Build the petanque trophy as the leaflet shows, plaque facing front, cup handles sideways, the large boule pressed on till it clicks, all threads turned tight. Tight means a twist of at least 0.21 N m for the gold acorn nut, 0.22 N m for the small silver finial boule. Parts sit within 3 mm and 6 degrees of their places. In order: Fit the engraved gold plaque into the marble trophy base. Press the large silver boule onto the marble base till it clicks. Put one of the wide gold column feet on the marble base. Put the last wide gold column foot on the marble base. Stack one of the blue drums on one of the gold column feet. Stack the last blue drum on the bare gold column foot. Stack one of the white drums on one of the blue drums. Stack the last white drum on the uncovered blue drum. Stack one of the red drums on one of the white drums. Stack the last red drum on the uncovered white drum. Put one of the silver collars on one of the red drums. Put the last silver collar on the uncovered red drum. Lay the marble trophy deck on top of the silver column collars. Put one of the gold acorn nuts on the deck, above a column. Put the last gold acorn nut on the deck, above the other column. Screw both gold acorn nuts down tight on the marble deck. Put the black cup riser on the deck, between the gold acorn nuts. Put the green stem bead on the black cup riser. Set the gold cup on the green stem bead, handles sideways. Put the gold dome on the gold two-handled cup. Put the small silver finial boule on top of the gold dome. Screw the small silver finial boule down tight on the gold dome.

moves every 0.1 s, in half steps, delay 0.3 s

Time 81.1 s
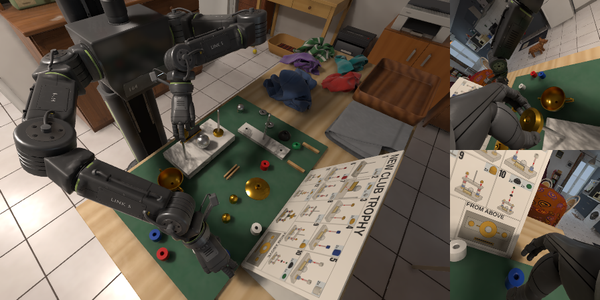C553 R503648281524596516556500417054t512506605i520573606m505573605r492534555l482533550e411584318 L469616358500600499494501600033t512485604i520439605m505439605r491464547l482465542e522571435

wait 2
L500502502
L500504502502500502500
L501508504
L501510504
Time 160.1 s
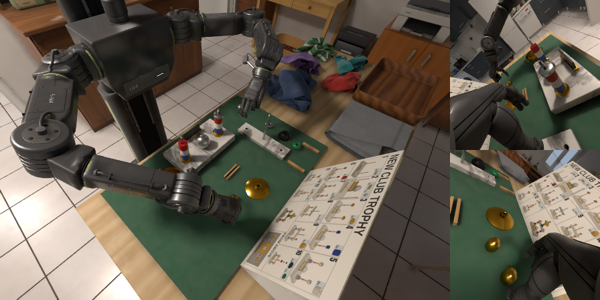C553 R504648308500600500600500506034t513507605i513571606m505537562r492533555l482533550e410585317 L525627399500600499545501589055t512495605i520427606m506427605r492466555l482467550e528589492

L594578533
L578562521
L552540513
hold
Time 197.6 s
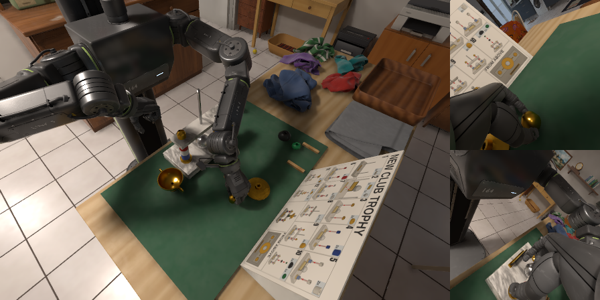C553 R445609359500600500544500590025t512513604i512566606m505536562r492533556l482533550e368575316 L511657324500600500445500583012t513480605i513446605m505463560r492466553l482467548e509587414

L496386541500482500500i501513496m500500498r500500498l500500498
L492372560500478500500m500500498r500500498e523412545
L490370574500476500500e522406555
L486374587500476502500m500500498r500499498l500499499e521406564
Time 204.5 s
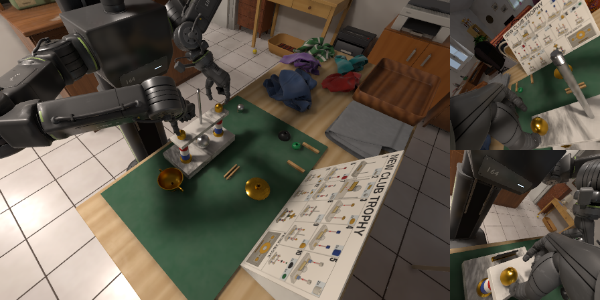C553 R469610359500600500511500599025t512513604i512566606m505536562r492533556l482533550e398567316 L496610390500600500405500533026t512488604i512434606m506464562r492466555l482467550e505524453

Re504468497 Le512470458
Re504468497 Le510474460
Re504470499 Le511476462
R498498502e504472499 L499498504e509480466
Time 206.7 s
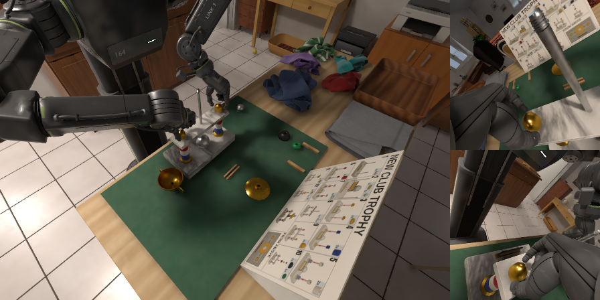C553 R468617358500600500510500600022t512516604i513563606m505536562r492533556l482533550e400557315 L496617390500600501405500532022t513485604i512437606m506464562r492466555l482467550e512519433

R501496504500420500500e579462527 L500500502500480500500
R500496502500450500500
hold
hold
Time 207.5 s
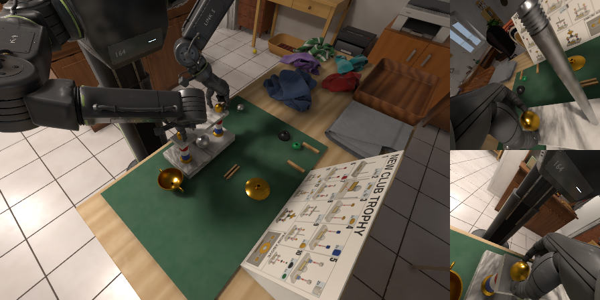C553 R468618359500600500455500589022t512516604i512564606m505536562r492533556l482533550e415552319 L496618391500600501401500513022t512485605i513437605m506464562r492466555l482467550e511520429

R498498502500504500500t500508500i500494500e507488503 L498498502498502500500t500491500i500508500
R498498502500506500500t500510500i500494500e505482503 L498498502498504500500t500498500i500503500
R498498502500508500500t500504500i500494500e500482502 L498498502500508500500t501492499i501507499m500500499r500500499l500500499
R498498502500514500500t501500500i500497500e498488500 L498500502500514500500t501487497i502513497m500500497r500500497l500500498
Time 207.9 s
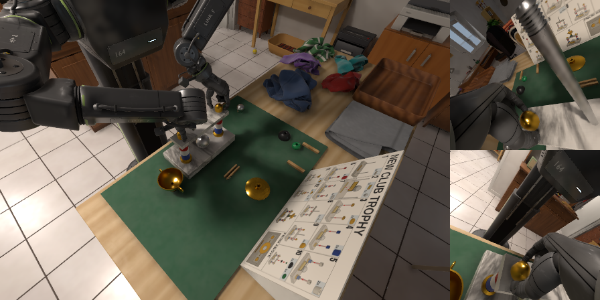C553 R468618358500600500454500589020t512517604i513562606m505536562r492533556l482533550e415552319 L496618391500600501401500513020t512484605i513438605m506464562r492466555l482467550e511521429

R499498504500526500500t501507498i501491498m500500499r500500499 L498498502500528500500t501483495i502517495l501500498
R498498502500562500500t501515495i502485495m500500497r500500497l500500498 L500498502500562500500t501485495m500500497r500500498l501500498
R498500502500600500500t502520493i503481493 L498498502500600500500t501489497i501512497m500500497r500500498l501499498e549508578
R498498500500630500500t502519494m500500497 L498498502500630500500t500493499i501508499r500500498e583538628
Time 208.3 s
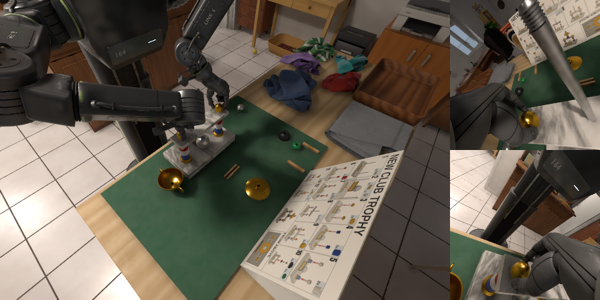C553 R468618359500600500459499591013t512521605i513557606m505536562r492533556l482533550e415549319 L496618391500600500402500518012t513477604i513442605m506464560r492466554l482467549e511520430

R498498500500644500500t503520494i503482494m500500497r500500498l501500498 L497498505498646500500t500490498i501509498m500500497r500500498l500500498e596570666
R500498500500650500500t504519494r500500498e412454490 L499498506498650500500t500488497i502512497r500500498l500500498e588584681
R500498502500646498500i502481493m500500497r500500498l501500498 L501498506496646501500t500486496i502515496m500500497r500500498e562576665
R498498502503622495500 L501498504494622499500t500485495i503518494r500499498l500500498e536552624
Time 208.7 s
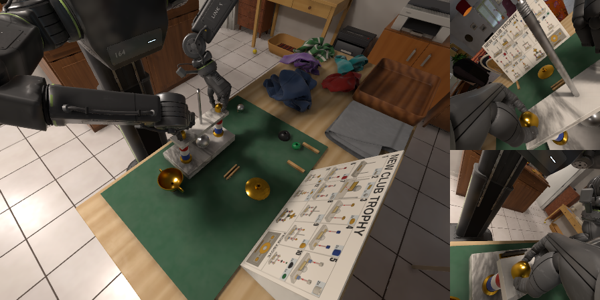C553 R468619358499600499509501600010t511523604i513556605m505536559r492533553l482533548e406548316 L496618390499600502423498564011t513477604i513443605m506464557r492466551l482466546e517521439

R499496504503592495500m500500498r500500498l500500498e520386538 L500498502494592501500t500484495i503520493m500499498e515526575
R496496503504566497500e525414535 L502498502496568501500r500499499l500499499e503506538
R497496505504554499500i503482494m500501498r500501498e504470512 L500498500498556500500r500499499l500499499e496488513
R497498505504548499500 L500498500498552500500i503519494e491474495
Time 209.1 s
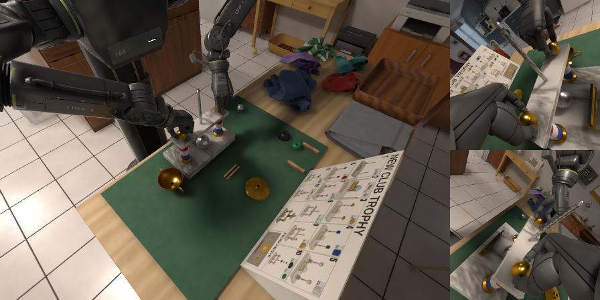C553 R468619358499600498574502568010t513523604i512556605m505536555r492533551l483533546e396537316 L496618391500600502486498599010t513476604i512443605m506464554r492466549l482466544e528532464

R497498505502550500500e455572470 L498498500498550502500e482456476
R498498502500550498500m500501499r500501499l500501499 L498498500500548502500e482454470
R498496500498552498500 L500498500498548500500t499487496i503516495r500499499e488472475
R500496500498554498500 L502498500498548498500t498492498i502510498e506516501
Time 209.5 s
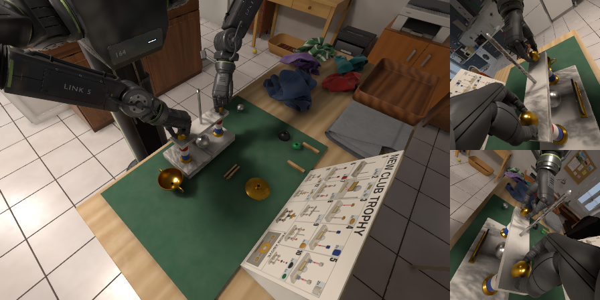C553 R468619359499600501590501543011t511523604i512556605m505537553r492534549l482533544e397529319 L496618391500600501517499598010t514476604i512443605m506463553r492465548l482465543e528531468

R500498500500554498500 L500498498498550498500t498494498i502508498
R500498502500554500500r499501499l500501499 L498498500498552500500t498493498i501509498
R500498502500554500500 L498498500498554502500t498490497i501511497e529602536
R498498500500574500500 L498498502500576502500t499486496i502512496
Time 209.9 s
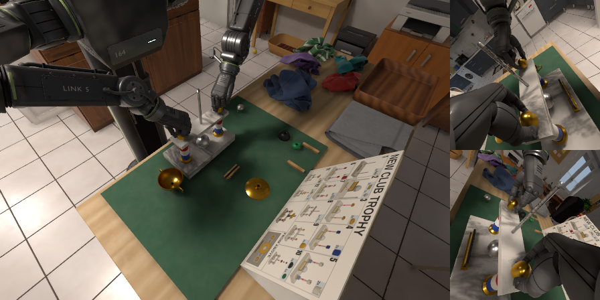C553 R468619359499600500598501517011t511523604i512556605m505538552r492535548l482534543e391540315 L496618391500600501542499591011t513477604i513443605m506463553r492464547l482465543e526527465

R498498502500604500500e572522506 L500498502500604500500t499484496i502514496
R498498502500630500500e616494522 L498498502500630502500t499482495i502515495
R499498504500644500500e661442554 L498498502499644504500t499482494i502517494
R498498502496630501500e662410574 L498498500499632504500e493534408
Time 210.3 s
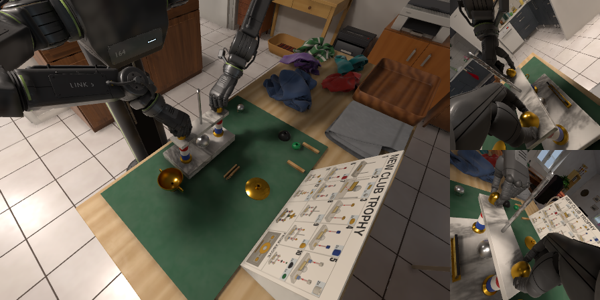C553 R468619359499600501599501485011t511523604i512556605m505538552r491535547l482535542e392546314 L496619391501600501569499573012t513478604i513444605m506463553r492464547l482465543e530540470

R498496500494602501500t505518494r500501500e635406580 L498496500499604504500i503518494
R496496501494568501500e590430564 L498496500500568502500
hold
L496498501
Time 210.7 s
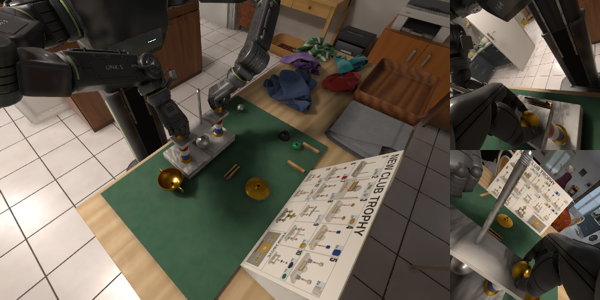C553 R468619359500600503566502425011t510523604i512556605m505538552r491535547l482535542e412541319 L496619391500600500599500511011t513477604i513444605m506463553r492464547l482465543e531550461

hold
hold
hold
R498498502500494500500t505517495i503483495e501492504 L498496502500496498500t500483495i501515495
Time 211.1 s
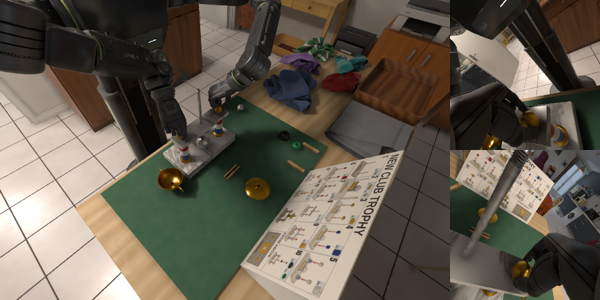C553 R468619359501600501548500412011t511523604i512556605m505538552r491536547l482535542e422532327 L496619391499600500599501489011t513477604i514444605m506463553r492464547l482465543e530551454

R498498502500482500500t502508498i501492498e495478505 L498496502500482498500t500492498i500507498
R498498500500444500500t500499500i500501500e467470495 L498498502500444498500t500501500i501500500
R498498502500404502500e422490465 L498498502500402498500i501499500
R496498503500372502500t499499500i500501500e371530433 L498498502500372500500t500501500i500498500
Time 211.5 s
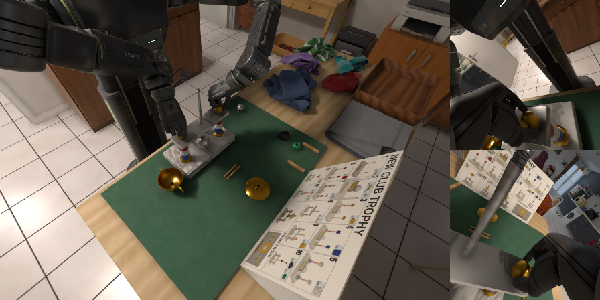C553 R468619359500600500549500413011t512523604i513556605m505538552r491536547l482535542e423532328 L496619391499600500599501490011t513478604i513445605m506463553r492464547l482465543e530551454

R494498501500358500500t499499500i500502500e344562425 L498498502500358500500t501502500i500498500
R493498497499368496500t499497500i500503500e352566438 L498498500498368502500t501504500i500497500e495450567
R495498495499384496500t500494500i500505500m500499504r500498502l500499503e383552460 L496496499498384502500t500505500i499496500m500501504r500500503l500500502e490440540
R497498496499398496500m500500505r500499503e418532479 L496496501496398503500m500500505r500501503l500501503e489444520
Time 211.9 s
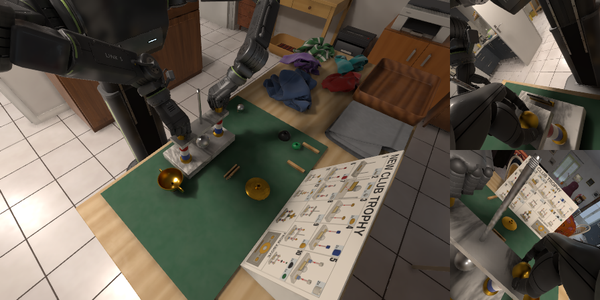C553 R469619359498600501584502445015t512521604i512559605m505538552r491536547l482535542e414530324 L497619391501600501593499538015t512479604i514441605m506463553r492464547l482465543e531549463

R500498500501412496500t501497500i500502500m500500505r500498506l500498505 L494494503496414503500i499498500m500500506r500502506l500502505e492466515
R500496502501426496500m500500505l500499502e484478504 L494496503496430503500m499500505r500501503l500501503e501500522
R500496502501438496500m500499504r500500503l500500501 L494496503496440503500m499500504r500500503l500500502e506534525
R500498502502444498500m500499504r500500502l501500501 L496498501498446502500r500500502l501500501e510554525
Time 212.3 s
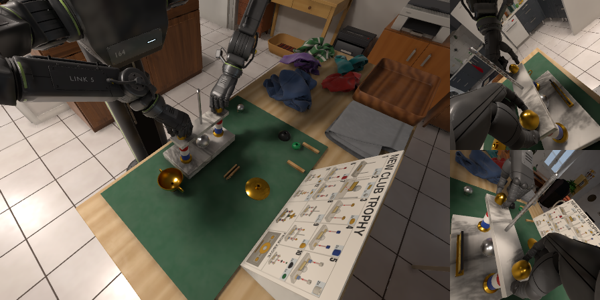C553 R468619359498600500600502505022t512516604i512563605m505538556r491535550l481534545e395538316 L497619391502600502552498585021t512484604i513437605m506463557r492465550l482466545e530540471

R500498500502448500500m500500502r500500502l501500502e545426532 L498498500498446500500r500501503l501500502
R502496498500452498500m500500501e529462518 L500498500498448500500r500500502
R506498497498440498500 L500498502500434500500r500500501
R502498498498418498500l500500501e468618462 L498498500500414500500
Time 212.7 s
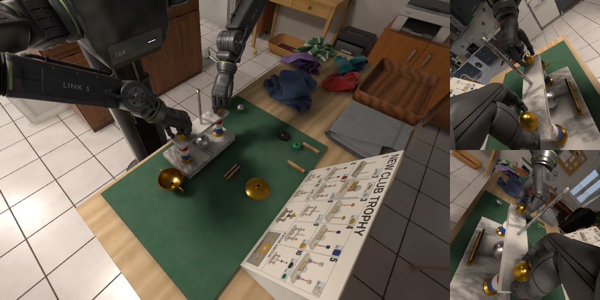C553 R468619359499600500592501539022t512515604i512564605m505537562r491534554l482533547e394533317 L496619391500600501522499598022t512485604i513436605m505463562r492466554l482467548e530542474

R496498501502394500500l500500501 L498498498500394498500
R492496501504372499500 L497498496498374498500e501512405
R494496501506358499500 L495498497498360498500m500500501e487458354
R497496505506350499500e591552511 L496498499498352498500e450384303
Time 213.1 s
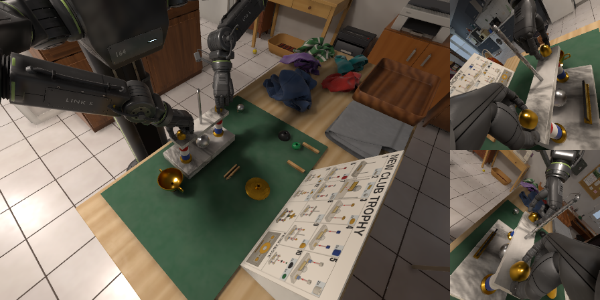C553 R469619359499600498574503568022t512515604i512564605m505537562r491534555l482533549e396534317 L496619391499600502485498599022t512485604i513436605m505463562r492466555l482467550e531549475

R499496506506354499500e604528524 L500496502499356496500e419350297
R499496506504382499500 L507494503501384492500e412366337
R499496504502418500500 L507492505501418492500e428410393
R499498504500454500500 L505494505501452494500e455452442
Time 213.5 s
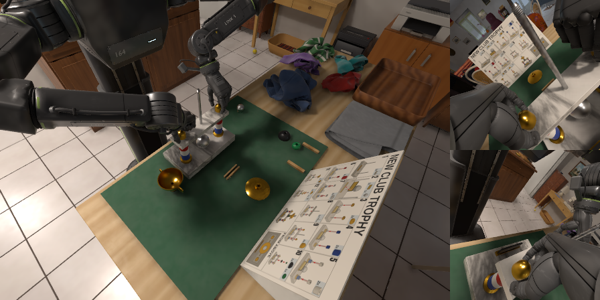C553 R468619358499600499509501600022t512515604i512564605m505537562r491534555l482533550e400550315 L495619390496600501423497564022t512485604i513436605m505463562r492466555l482467550e530546457

hold
hold
hold
hold
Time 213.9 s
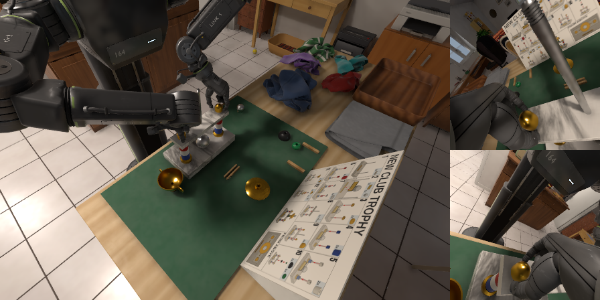C553 R468618359500600501466499594022t512515604i512564605m505537562r491534555l482533550e412551318 L496618390499600499403500525022t512485604i513436605m505463562r492466555l482467550e519530436

hold
R498498502
Ri500499500
Rt500506500i500493500 Lt500494500i500506500
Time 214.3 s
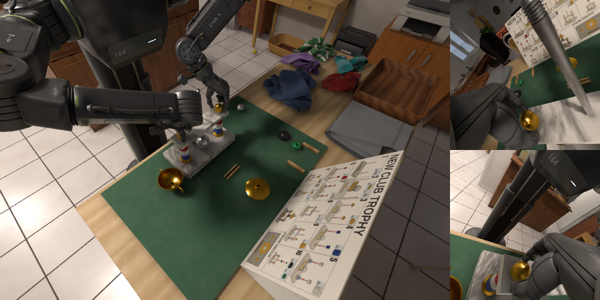C553 R468619359500600500464500593022t512515604i512564605m505537562r491534555l482533550e413551319 L496618391500600500403500523022t512485604i513436605m505463562r492466555l482467550e518529435

R498498502500502500500t500511500i500489500 L498498502500502500500t500489500i500511500e493490497
R498498502500504500500t501505499i501494499 L498498502500504500500t500495499i500505499m500500499e489482495
R498498502500506500500t500499500i500498500 L498498502500506500500t501500500i499500500m501500500e485478494
R498498502500512500500t500506499i501491498 L498500502500512500500t501495499i501507498e483472494
R498498500500518500500t501514497i502485496m500500497r500500498l500500498 L498498502500518500500t501487497i502515496m500500497r500500498l500500498
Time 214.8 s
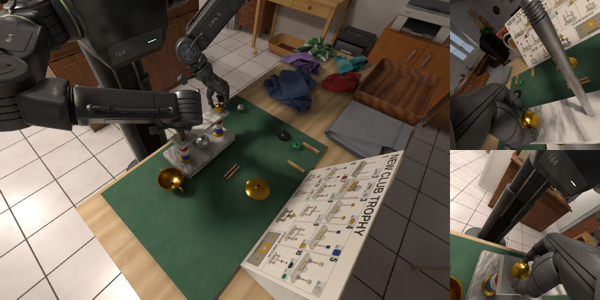C553 R468618359500600500464500593013t512521604i512557606m505537562r491534555l482533550e413551319 L496618391500600500403500523013t512478604i513442606m505463562r492466555l482467550e518528435

R498500500500548500500t502519495i503480493l501500498 L498498502500546500500t501481494i503521493e499474522
R498500500500586500500r500500497 L498498502500586500500r500500497e525488563
R498498500500620500500t503519494i504480493m500500497l501501498e412480478 L498498502500620500500i503519494m500500497l500500498e559522617
R498498500500642500500r500500498l500500498 L496498503500642500500r500500498e579558658
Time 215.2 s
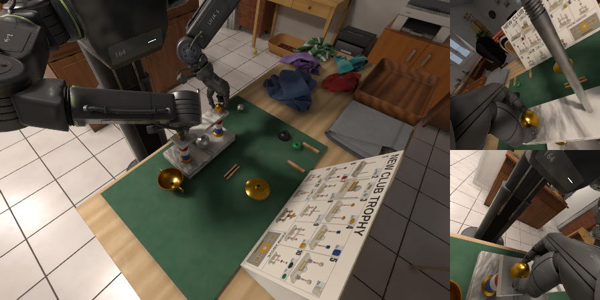C553 R468618359500600500471500596012t512521604i513556605m505537560r491534554l482533549e412551318 L496618391500600500405500530011t513477604i513443605m505463560r492466554l482467549e516524434

R498498500500640500500m500500497r500500498l500500498 L496498503498638500500m500500497r500500498l501499498e574574667
R498498500502626498500e437450499 L499496504496626499500m500500497r499500498l501499498e551566646
R496498501502612498500t505517495m500500498r500500498l500500498e465440507 L498496502496612499500e530548613
R496498503503596495500e483442510 L498498502498596500500t502484495m500500498r500500498l500500498e515526579
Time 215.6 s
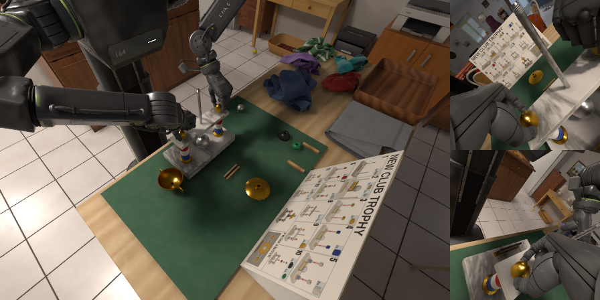C553 R468619358499600499531502595011t511523604i516556606m505537557r492534552l482533546e401548315 L496619391499600502439498579011t512477604i512443605m505463557r492466552l482467546e522526447

R495498505504578497500i499479492m500500498r500501498l500501498e491460509 L498498500498580502500e504506544
R495498505504564497500e486496500 L498498500498566502500e496486517
R495498505502556500500t505518494m500501498r500501498e479532491 L496498501498558502500m500499499r500499499l500499499
R496498503500554500500 L496498503498554502500e479446469
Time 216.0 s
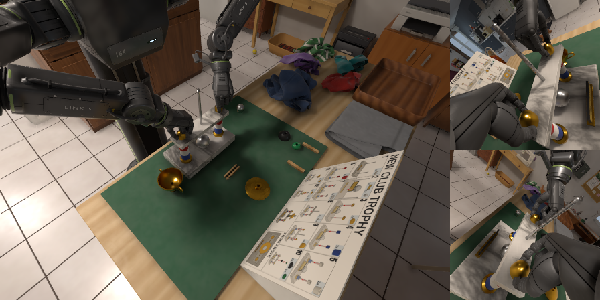C553 R469619358499600499579501561011t512523604i517556606m505537555r492534549l482533544e393539316 L496619391501600501494499600010t513476604i512443605m505463554r492466549l482466544e529534467

R496498503500554498500i503480493r500501499l500501499e478562487 L496496503500552500500e479448465
R496498503500556498500 L498496500500552498500e491480479
R496498503500558498500 L498498498498554498500r499499499
R496498503500560498500t502518494r500501499 L496498501498556500500
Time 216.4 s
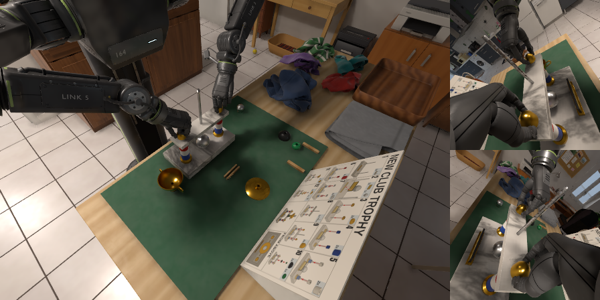C553 R468619358499600500594501535011t514522604i512555605m505538553r492535548l482534543e390540315 L496619391500600501526499597011t512476604i512443605m505462553r492465548l482465543e527530468

R499498504500560500500 L496498503498558502500
R499498504500560500500 L496496503500560502500
R499498504500572500500e547516501 L496498503500574502500
R498498502498598500500e584508510 L496498503500600500500
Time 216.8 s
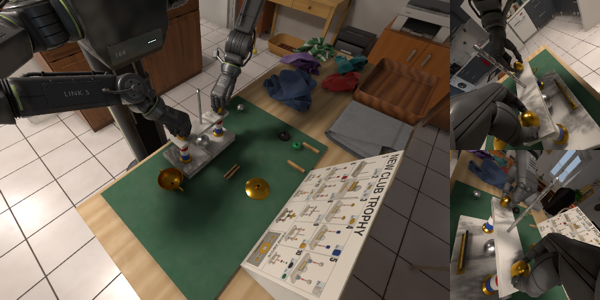C553 R468619358500600501600500505011t514523604i512556605m505538553r492536547l482535542e388548314 L497619390501600501552499585011t513477604i512444605m505462553r491465547l482465543e528531467

R499500506500624502500e631464526 L497498505498626500500
R499500508500640502500e681394567 L496498503498642502500
R499498504496632501500t502517495e681364591 L498496502499632504500e492530404
R498496500492598501500e637382585 L499496504499598504500
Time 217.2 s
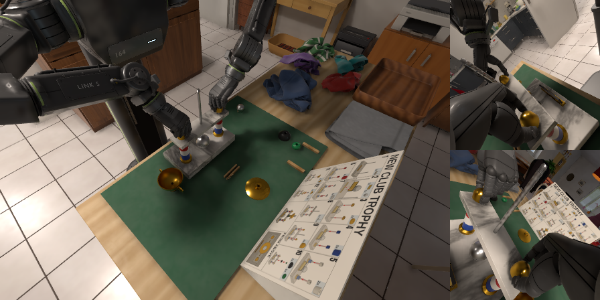C553 R468619358499600501593501464011t514523604i512556605m505538553r492536547l482535542e394552314 L496619391501600501582498557011t513477604i512444605m505462553r491464547l482465543e531544469

R496496499492560501500 L497496505498560502500
R496496501494530501500e541466535 L496496503500530500500
hold
hold
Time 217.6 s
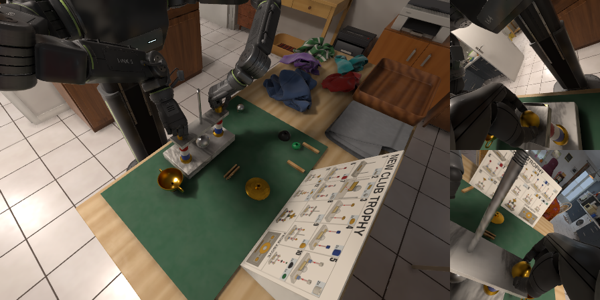C553 R468619359500600502553502415011t512523604i512556605m505538553r492536547l482535542e418536324 L496619391499600500600501495012t513477604i512444605m505462553r491464547l482465543e531550456

hold
hold
R498498502500494500500t502515496i503483495e498492502 L498498502500494498500t501485496i502514496
R498498502500482500500t501506499i501493499e495478507 L498498502500482498500t500494499i501505499
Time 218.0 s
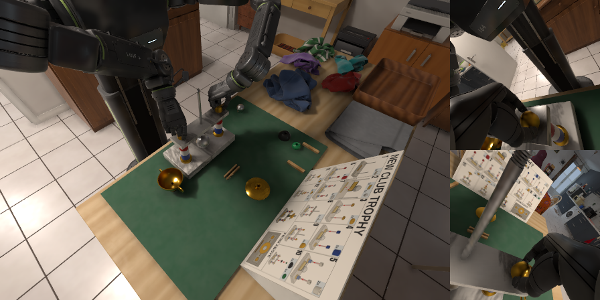C553 R468619358500600500546500411012t513522604i512556605m505538553r492536547l482535542e423532328 L496619390499600500599501487012t513478604i513444605m505462553r491464547l482465543e530551453

R498498502500444500500t500499500i500501500e467470493 L499498504500444498500t500501500i500499500
R496498503500404500500t500499500i500501500e422490465 L499498504500404498500t500501500i500499500
R496498503502372500500t499498500i500502500e371530433 L498498502500372500500t501501500i500498500
R494498501500360500500t499498500i500502500e343560421 L498498500498360500500t501502500i500498500
